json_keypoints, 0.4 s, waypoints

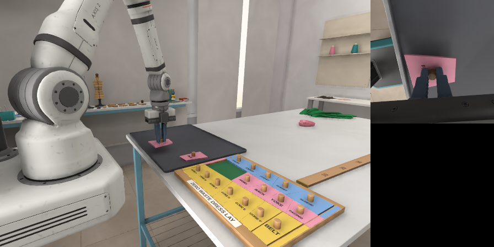R 402 182 55, 0 1 -100, 100 -9 0, 12. Base. Camera 54 -505 318, 54 80 -25, 83 -56 0
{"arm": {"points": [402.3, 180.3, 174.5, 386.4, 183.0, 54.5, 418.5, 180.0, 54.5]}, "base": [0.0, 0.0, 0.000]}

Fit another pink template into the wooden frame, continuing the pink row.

{"arm": {"points": [443.6, 47.1, 193.6, 433.5, 49.1, 73.6, 453.7, 47.2, 73.6]}, "base": [-0.2, 0.0, 0.000]}
